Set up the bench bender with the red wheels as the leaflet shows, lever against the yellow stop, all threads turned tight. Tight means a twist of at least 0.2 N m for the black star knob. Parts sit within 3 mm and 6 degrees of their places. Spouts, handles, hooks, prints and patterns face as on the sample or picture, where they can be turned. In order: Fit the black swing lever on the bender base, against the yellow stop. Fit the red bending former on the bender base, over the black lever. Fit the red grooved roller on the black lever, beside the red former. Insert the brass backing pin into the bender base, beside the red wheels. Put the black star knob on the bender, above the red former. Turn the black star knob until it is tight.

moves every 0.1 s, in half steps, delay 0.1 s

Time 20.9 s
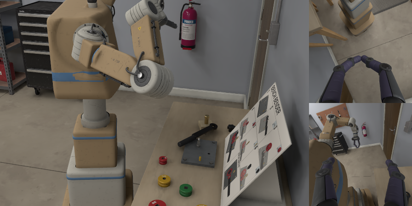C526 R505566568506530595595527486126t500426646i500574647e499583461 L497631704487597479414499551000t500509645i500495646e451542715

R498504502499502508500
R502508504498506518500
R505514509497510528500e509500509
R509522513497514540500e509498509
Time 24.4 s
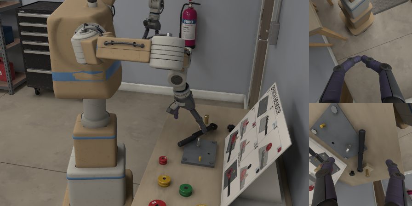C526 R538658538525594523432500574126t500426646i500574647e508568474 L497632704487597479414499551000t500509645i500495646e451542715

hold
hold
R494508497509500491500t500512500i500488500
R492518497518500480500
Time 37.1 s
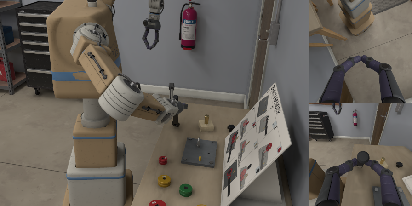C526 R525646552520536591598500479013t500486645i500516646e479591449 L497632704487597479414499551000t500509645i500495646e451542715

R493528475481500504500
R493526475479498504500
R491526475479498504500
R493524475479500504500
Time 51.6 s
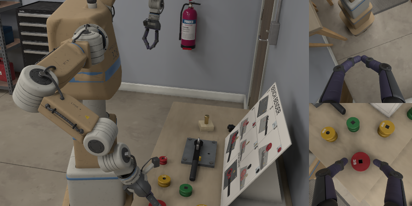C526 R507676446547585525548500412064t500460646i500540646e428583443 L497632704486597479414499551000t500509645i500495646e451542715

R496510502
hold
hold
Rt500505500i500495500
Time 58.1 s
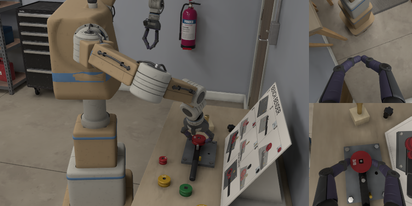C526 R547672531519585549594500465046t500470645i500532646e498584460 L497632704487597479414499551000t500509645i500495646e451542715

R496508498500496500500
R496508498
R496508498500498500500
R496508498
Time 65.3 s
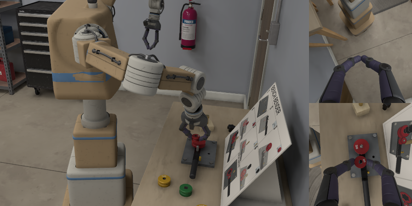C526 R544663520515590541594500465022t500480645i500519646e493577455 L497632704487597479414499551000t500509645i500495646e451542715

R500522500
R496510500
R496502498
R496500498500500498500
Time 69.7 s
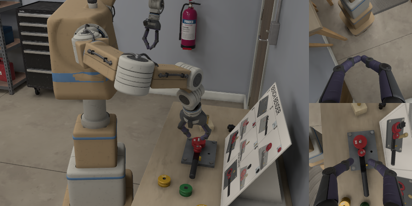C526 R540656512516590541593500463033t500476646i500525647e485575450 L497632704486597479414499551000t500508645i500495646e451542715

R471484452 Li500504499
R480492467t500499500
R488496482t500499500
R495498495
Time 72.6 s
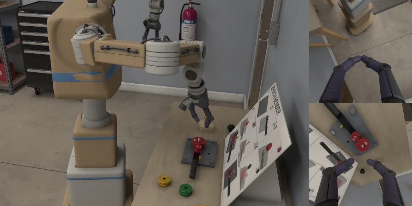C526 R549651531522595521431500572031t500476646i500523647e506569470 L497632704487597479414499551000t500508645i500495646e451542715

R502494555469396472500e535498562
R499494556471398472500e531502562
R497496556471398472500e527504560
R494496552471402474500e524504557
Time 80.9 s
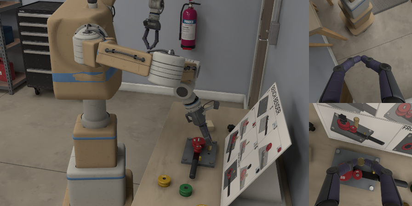C526 R556665519544590499497500400012t500486645i500515646e508579473 L497632704487597479414499551000t500508645i500495646e451542715

hold
hold
R496500502
R498502502
R500506502
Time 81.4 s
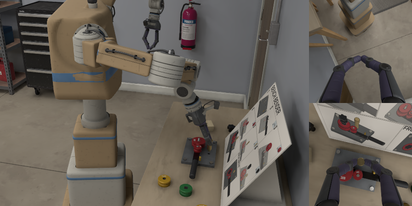C526 R556666520544590499497500400012t500486645i500515646e509579473 L497632704487597479414499551000t500508645i500495646e451542715

R498508500
R496508498
R494508497
R494508499
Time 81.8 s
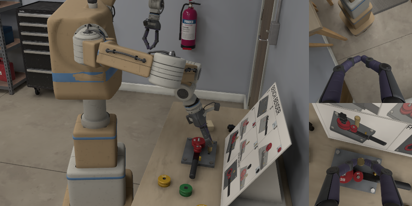C526 R556668520544590499497500400012t500486645i500515646e509580473 L497632704487597479414499551000t500508645i500495646e451542715

R496510500
R496510500
R494512497
R494516497
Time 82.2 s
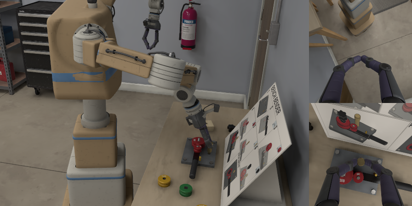C526 R556669520544590499497500400012t500486645i500515646e509581474 L497632704487597479414499551000t500508645i500495646e451542715

R496520498
R494524499
R494498499500500502500 L496498496
hold
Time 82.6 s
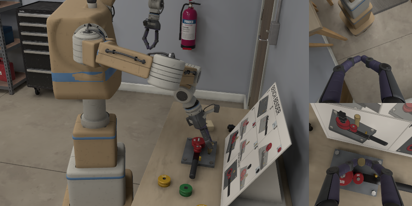C526 R557669520545589499497500400012t500487644i500516646e509582474 L497632704487597479414499551000t500508645i500495646e451542715

hold
hold
hold
hold
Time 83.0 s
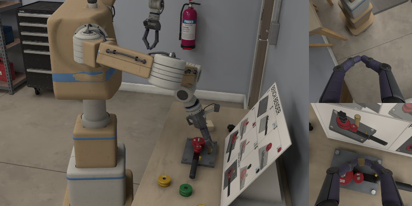C526 R557669520544590499497500400012t500487644i500516646e509581474 L497632704487597479414499551000t500508645i500495646e451542715

R494502497
R494504497
hold
R494502499
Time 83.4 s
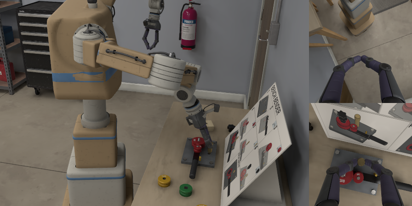C526 R556669520544590499497500400012t500487644i500516646e509581474 L497632704487597479414499551000t500508645i500495646e451542715

R496500500
R498500498
R498498496
R495498495
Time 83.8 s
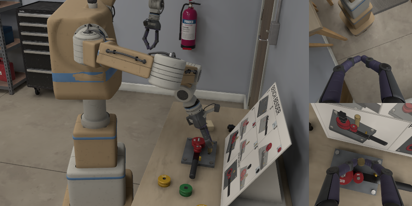C526 R557669520544590499497500400012t500486644i500516646e509581474 L497632704487597479414499551000t500508645i500495646e451542715

hold
R492496501
hold
R496500502
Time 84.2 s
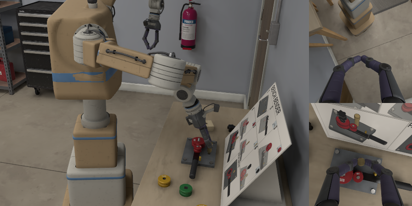C526 R556668520544590499497500400012t500486644i500516646e509581473 L497632704487597479414499551000t500508645i500495646e451542715

R496504500
R496506498
R496506498
hold
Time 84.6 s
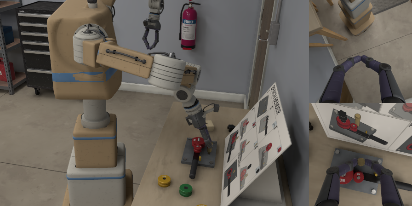C526 R556669520544590499497500400012t500487644i500516646e509582474 L497632704487597479414499551000t500508645i500495646e451542715

hold
R494502499
R496502500
hold
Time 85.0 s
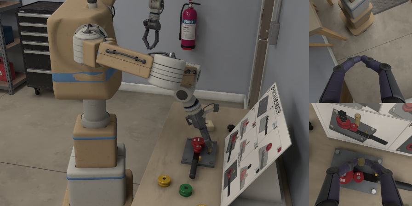C526 R556669520544590499497500400012t500487644i500516646e509582474 L497632704487597479414499551000t500508645i500495646e451542715

R498500500
R498500500
R500498500
hold
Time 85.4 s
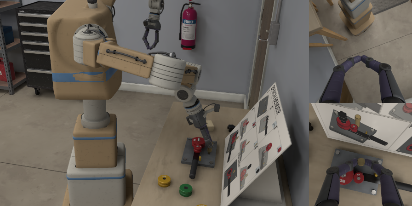C526 R557669520544590499497500400012t500486644i500516646e509581474 L497632704487597479414499551000t500508645i500495646e451542715

R498500498
R496502498 L494498499
R494504497
hold
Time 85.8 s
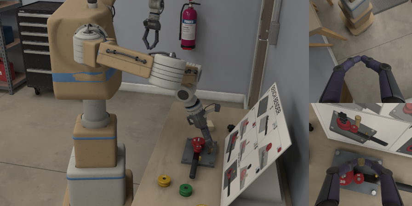C526 R557669520544590499497500400012t500486644i500516646e509581474 L497632704487597479414499551000t500508645i500495646e451542715

R494506497
R495504495
R495502491 Li500503499
hold
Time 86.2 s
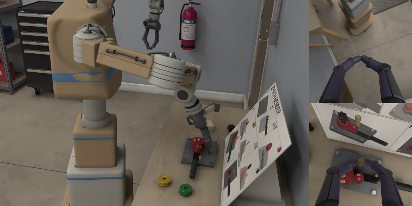C526 R557669520544590499497500400012t500486644i500516646e509582474 L497632704487597479414499551000t500508645i500495646e451542715

R495500493
R493498495
R495500495
R494498497
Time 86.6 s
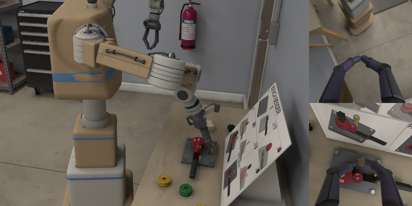C526 R557669519544590499497500400012t500486644i500516646e509581473 L497632704487597479414499551000t500508645i500495646e451542715

hold
R494500499
R496502500
R496504500
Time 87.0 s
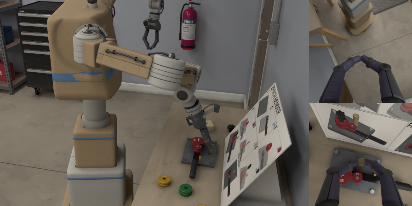C526 R556669519544590499497500400012t500486644i500516646e509581473 L497632704487597479414499551000t500508645i500495646e451542715

R496506500
hold
R494506497
Li500504499
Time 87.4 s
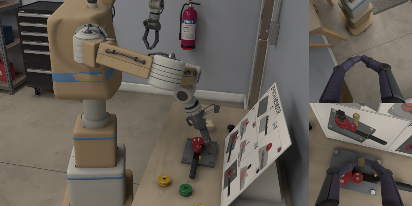C526 R556669519544590499497500400012t500487644i500516646e509582473 L497632704487597479414499551000t500508645i500495646e451542715

R494506497
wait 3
Ri500456472
R496502500
R496502498
R496500498
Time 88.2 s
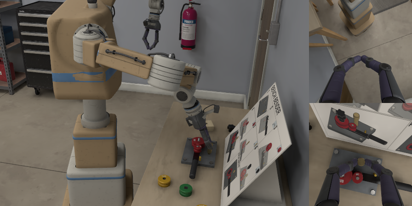C526 R556669519544590499497500400012t500487644i500516646e509582473 L497632704487597479414499551000t500508645i500495646e451542715

R495498495
hold
hold
R494498501
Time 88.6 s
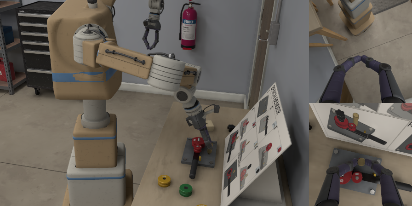C526 R556669519544590499497500400012t500487644i500516646e508582473 L497632704487597479414499551000t500508645i500495646e451542715

R494500501
R496502498
R496504498
hold
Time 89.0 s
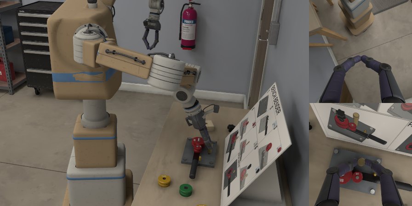C526 R556669519544590499497500400012t500487644i500516646e508582473 L497632704487597479414499551000t500508645i500495646e451542715

R496504500 Li500503498
R496502500
R496500502
hold
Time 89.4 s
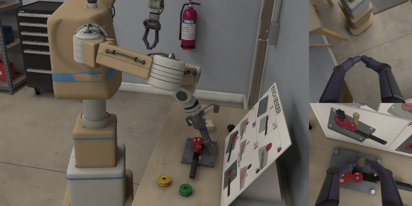C526 R556669519544590499497500400012t500487644i500516646e509582473 L497632704487597479414499551000t500508645i500495646e451542715

R498498502
R500498502
R500500502
R498502502
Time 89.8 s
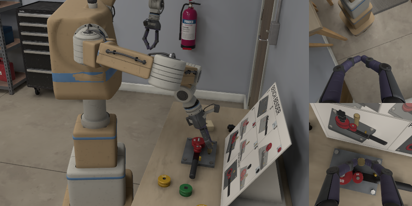C526 R557669520544590499497500400012t500487644i500516646e509582474 L497632704487597479414499551000t500508645i500495646e451542715

R494504499
R494504499
R494502501
R498500500
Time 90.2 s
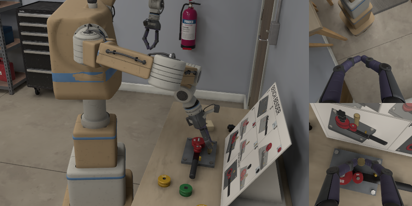C526 R556669520544590499497500400012t500487644i500516646e509582474 L497632704487597479414499551000t500508645i500495646e451542715

R498500498
R498500498
R496498498
R496498496
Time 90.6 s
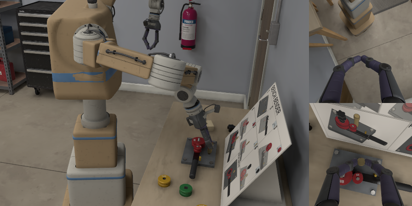C526 R557669520544590499497500400012t500487644i500516646e509582474 L497632704487597479414499551000t500508645i500495646e451542715

R496500496
R496504498
hold
hold
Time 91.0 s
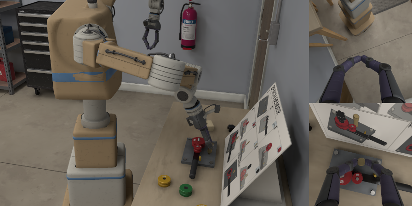C526 R557669519544590499497500400012t500487644i500516646e509582473 L497632704487597479414499551000t500508645i500495646e451542715

R494504497
R495502495
R495500493
R495500495
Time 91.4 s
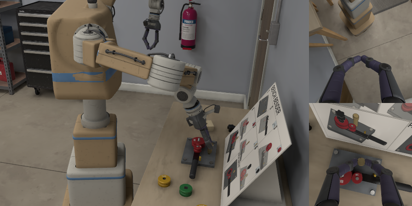C526 R557669519544590499497500400012t500487644i500516646e508582473 L497632704487597479414499551000t500508645i500495646e451542715

R492498497
R492498497
R496502498
hold
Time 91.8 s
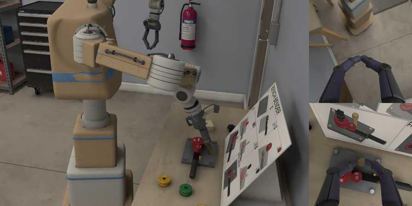C526 R556669519544590499497500400012t500487644i500516646e508582472 L497632704487597479414499551000t500508645i500495646e451542715

R496504498
hold
hold
R492500499
hold
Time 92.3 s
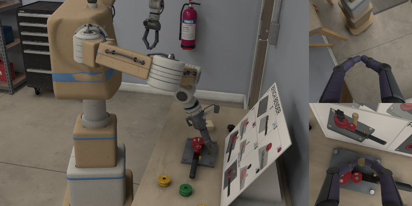C526 R556669519544590499497500400012t500487644i500516646e508582472 L497632704487597479414499551000t500508645i500495646e451542715

hold
R496498502
R496500502
R496502502
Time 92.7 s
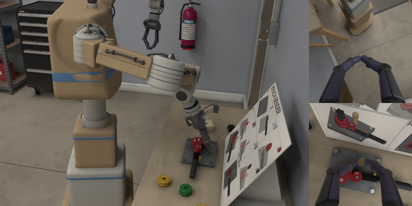C526 R556669519544590499497500400012t500487644i500516646e508582473 L497632704487597479414499551000t500508645i500495646e451542715

R496504500
R496504500
hold
R496500502
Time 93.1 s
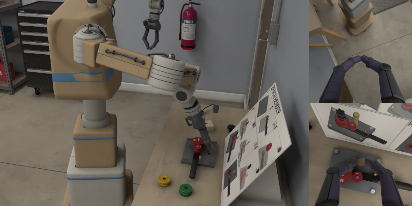C526 R556669519544590499497500400012t500487644i500516646e508582473 L497632704487597479414499551000t500508645i500495646e451542715

R496500504
hold
R496498502
R498498504
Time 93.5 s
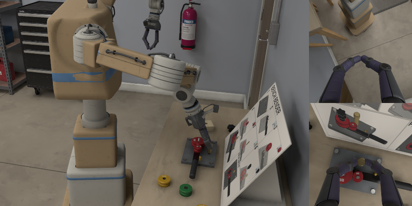C526 R556669520544590498497500400012t500487644i500516646e509582473 L497632704487597479414499551000t500508645i500495646e451542715

R500498504
R500496504
R500498504
R498500502
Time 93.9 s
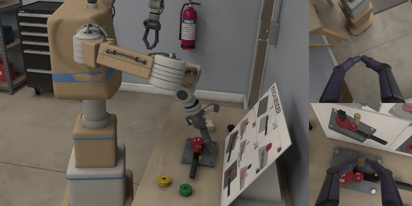C526 R556669520544590498497500400012t500487644i500516646e509582474 L497632704487597479414499551000t500508645i500495646e451542715

R496502502
R496504504
hold
R494502501
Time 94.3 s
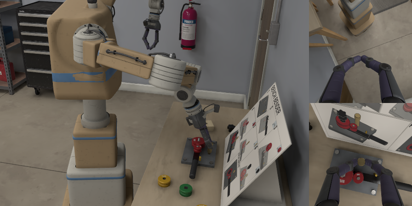C526 R556669520544590498497499400012t500487644i500516646e509582474 L497632704487597479414499551000t500508645i500495646e451542715

R496500502
R498500502
hold
R498502502i500456470
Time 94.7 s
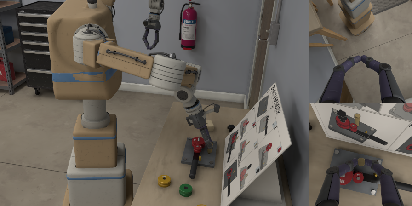C526 R557669520544590498497499400012t500487644i500516646e509582474 L497632704487597479414499551000t500508645i500495646e451542715

R496502500
R496504500
R496504502
R498500500
